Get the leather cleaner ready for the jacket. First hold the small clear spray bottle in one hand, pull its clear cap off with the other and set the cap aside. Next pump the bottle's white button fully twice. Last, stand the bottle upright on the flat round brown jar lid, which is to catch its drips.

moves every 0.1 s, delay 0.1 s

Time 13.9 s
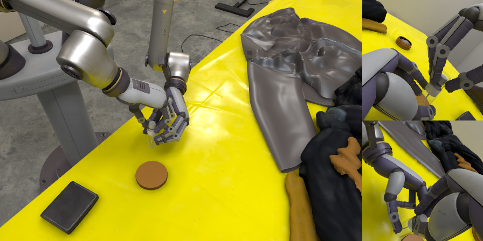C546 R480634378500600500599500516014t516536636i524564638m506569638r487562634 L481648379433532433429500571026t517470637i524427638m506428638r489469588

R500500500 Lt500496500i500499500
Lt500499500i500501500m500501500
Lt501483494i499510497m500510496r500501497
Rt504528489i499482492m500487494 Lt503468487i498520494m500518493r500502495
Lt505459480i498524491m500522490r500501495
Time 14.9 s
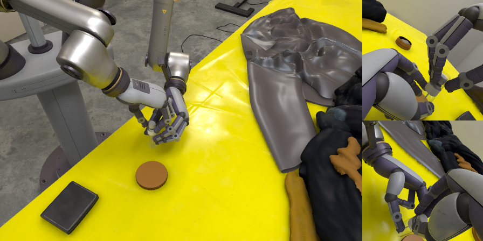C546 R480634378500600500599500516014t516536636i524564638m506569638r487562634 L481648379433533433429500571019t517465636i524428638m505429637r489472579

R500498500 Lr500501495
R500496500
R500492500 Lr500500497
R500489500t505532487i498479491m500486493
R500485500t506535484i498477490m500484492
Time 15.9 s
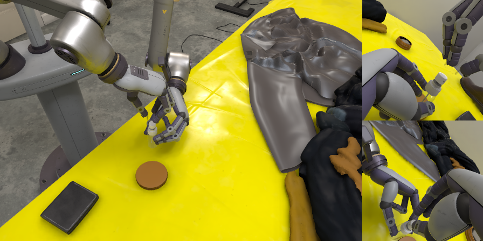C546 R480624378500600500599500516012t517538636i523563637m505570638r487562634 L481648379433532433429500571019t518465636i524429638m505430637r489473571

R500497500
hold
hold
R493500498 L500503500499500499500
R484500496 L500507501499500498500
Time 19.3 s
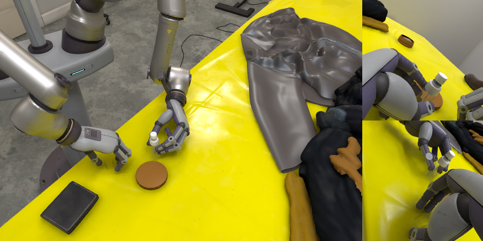C546 R449664370500600500599500516042t517523637i525579638m506583638r486577634 L481660380435533431430509570019t517465636i524428638m506430637r489472570

R500494500m500501500
R501487500
R502476500
R504467501
R509463502
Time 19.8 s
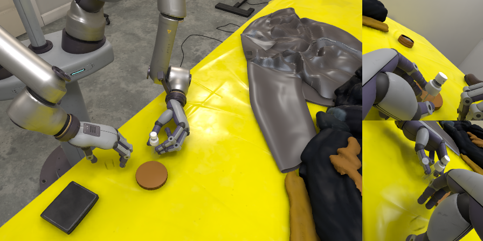C546 R449658370500600500599500516058t517515637i526588638m506589638r485589633 L481660380435533431430509570019t517465636i524428638m506430637r489472570

R517462503
R525467505
R531474506
R534484507
R533491507
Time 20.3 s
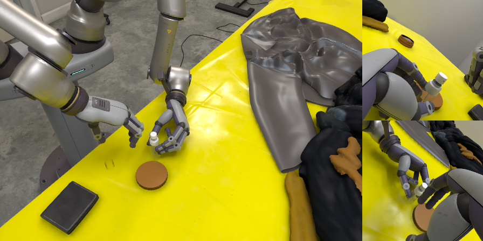C546 R460640372500600500599500516058t517514637i526588638m506589638r485589633 L481660380435533431430509570019t517465636i524428638m506430637r489472570

R525497506 L499502500500500500500
R517499504
R508500501
hold
R500501500
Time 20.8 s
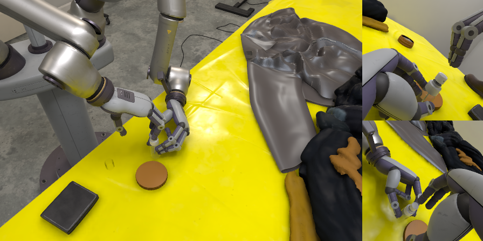C546 R471637374500600500599500516058t517514637i526588638m506589638r485589633 L481660380435533431429509570019t517465636i524428638m506430637r489472570

hold
R500501500
R500504499
R500508499 Lt501460480
R500512500 L500502500
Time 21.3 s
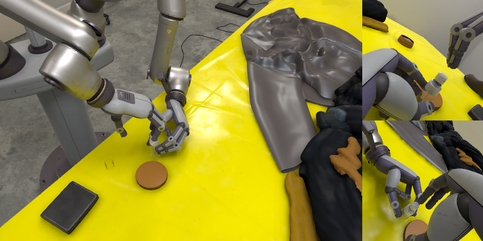C546 R472639374500600500599500516058t517514637i526588638m506589638r485589633 L481660380435533431430509570019t517465636i524428638m506430637r489472570

R500515500
R499516499
R499515500
R498516500
R498516500i500501501
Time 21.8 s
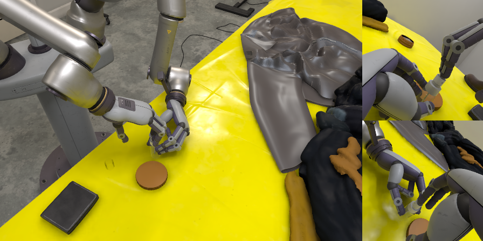C546 R472644374502600500599498516057t517514637i526587637m505589638r485589633 L481660380435533431430509570019t517465636i524428638m506429637r489472570

R498516500i500502501
hold
Ri500503502
hold
Ri500504502
R498511500
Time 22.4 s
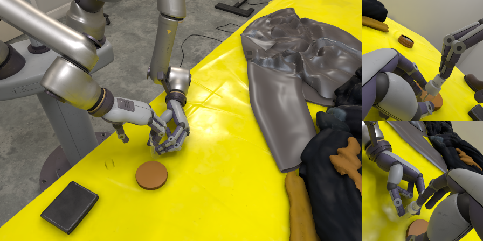C546 R472644374504600501599496516057t517514637i526587638m506589638r485589633 L481660380435533431429509570019t517465636i524428638m505429637r489472570

R498505500
R499497500i500504500
R500491501
R500492501i500502500
Ri500498500
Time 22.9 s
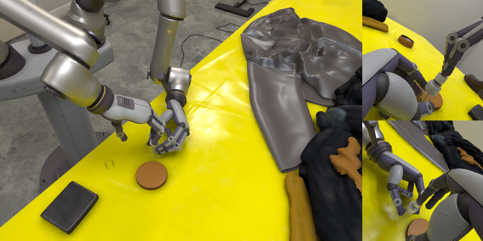C546 R471642374501600501599499516059t517514637i526591639m506589638r485589633 L481660380435533431430509570019t517465636i524428638m506429637r489472570

R500502499 Lt500461480i498525490m500519491
R500508500i500498499
R500513500
R500515500
R499517500
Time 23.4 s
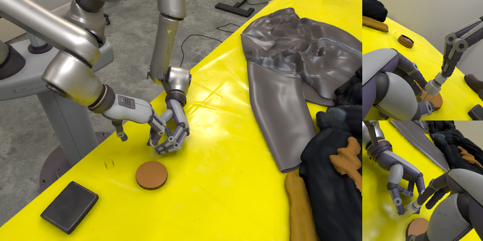C546 R471643374501600500599499516058t517514637i526588638m505589638r485589633 L481660380435533431430509570019t517465636i524428638m506429637r489472570

R498517500
hold
R497516500i500502502
Ri500503502
hold
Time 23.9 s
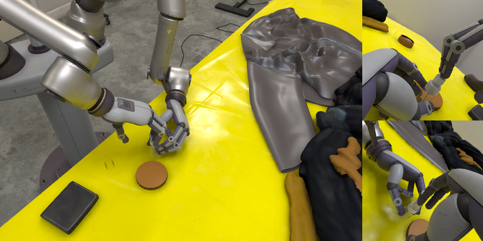C546 R472644374504600501599496516057t517514637i526587637m505589638r485589633 L481660380435533431429509570019t517465636i524428638m505429637r489472570

R498515500
R498510500i500504501
R498502500
R498487501
R497474503
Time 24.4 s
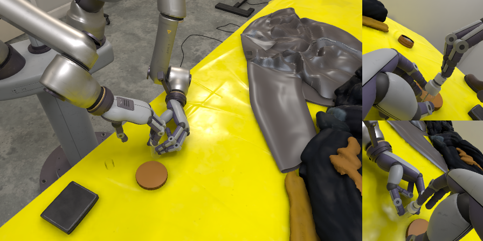C546 R471642374502600501599498516058t517514637i526589639m505589638r485589633 L481660380435533431429509570019t517465636i524428638m505429637r489472570

R492464509i500500499 L499498500
R484466515i500498499 L500495499
R475472522 L500489496
R469477526 L499486490
R469480526 L498488480499500499500
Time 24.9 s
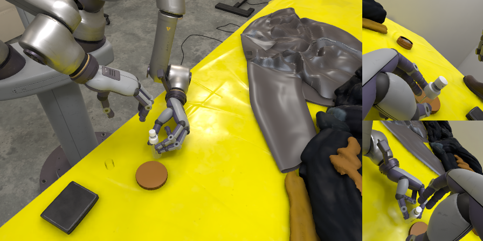C546 R463626382500600500599500516058t517514637i526589638m506589638r485589633 L481657379435533431430509570019t512465636i524430637m506428638r489472570

R472483525 L498493471t507461482m500521491
R479488518 L497498468
R487492511 L496502470
R494496505 L498505478t508461482m500522490
L499506488
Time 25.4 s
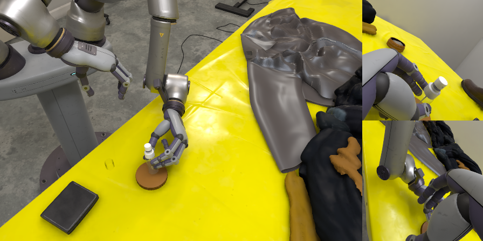C546 R451619392500600500599500516058t517514637i526589638m505589638r485589633 L480656363435533431430510571019t511465636i524430637m505428638r489472570

L500505495t509460482
L500504499
hold
L499503501
hold
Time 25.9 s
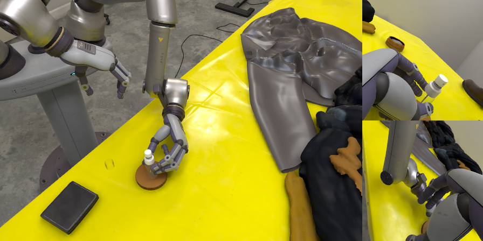C546 R451619392500600500599500516058t517514637i526589638m505589638r485589633 L480657361436533431430510570020t515466636i524430637m505429638r489472570

hold
Lt505459480m500519491
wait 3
Lt504466486i499519493m500515493
L500501501t501486496i499507498m500506498
Lt500501500i500499500m500499500
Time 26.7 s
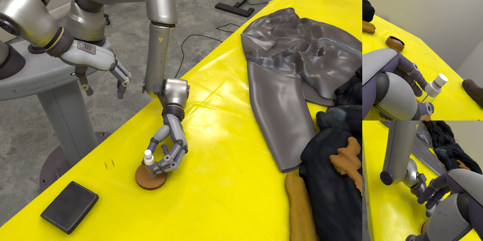C546 R451619392500600500599500516058t517514637i526589638m505589638r485589633 L480657361436533431430510570020t516466636i524429638m506430638r489472570

Lt500501500i500499500m500499500
Lt500501500i500499500m500499500
Lt500502500i500499500m500498500
Lt500506500i500496500m500495500r500500502
Lt500512500i501489500m500489500r500499509
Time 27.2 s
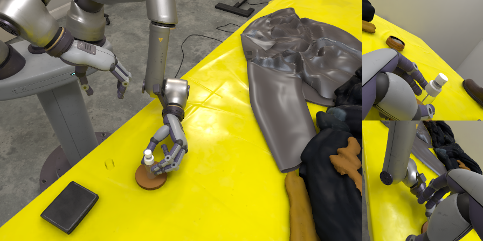C546 R451619392500600500599500516058t517514637i526589638m506589638r485589633 L480657362436533431430510570026t516469637i524426638m505426638r489472571

Lt500515500i501485500m500486500r500499510
Lt500516500i502484500m500484500r500498510
L503498503t500515500i501485500m500486500r500498509
L506496506i501492500
L511492512r500499504
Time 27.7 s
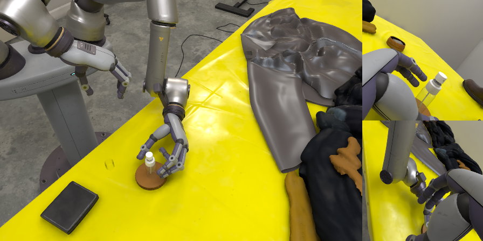C546 R451619392500600500599500516058t517514637i526589638m505589638r485589633 L481657362436533431429510570070t516491637i527404638m506405638r489470585

L515487517
L520479521r500500501
L521474523
L521471523
L519471521
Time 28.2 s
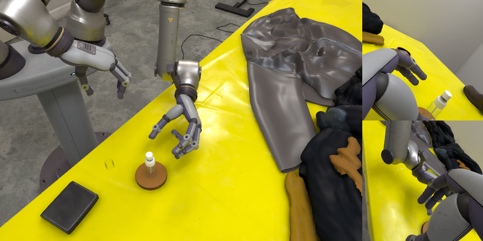C546 R451619392500600500599500516058t517514637i526589638m506589638r485589633 L490646373436533431429510570075t516495637i527403638m505402638r489469588

L515477516
L510486511
L504494504
L501498501
hold
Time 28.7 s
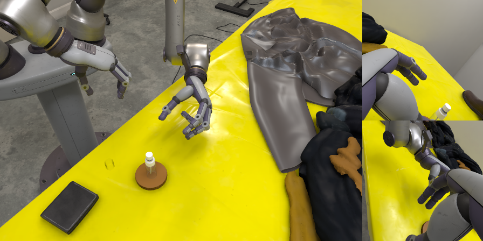C546 R451619392500600500599500516058t517514637i526589638m505589638r485589633 L496638379436533431430510570075t516495637i527403638m506402638r489469588

hold
hold
hold
hold
hold
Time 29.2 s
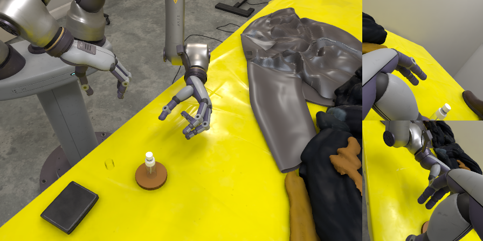C546 R451619392500600500599500516058t517514637i526589638m505589638r485589633 L496638379436533431430510570075t516495637i527403638m505402638r489469588

hold
hold
hold
hold
hold
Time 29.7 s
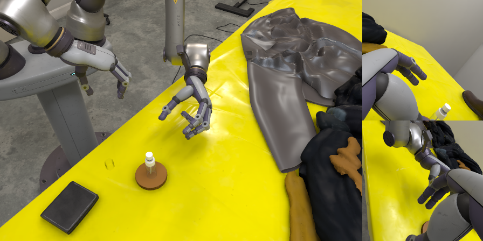C546 R451619392500600500599500516058t517514637i526589638m505589638r485589633 L496638379436533431430510570075t516495637i527403638m505402638r489469588

done
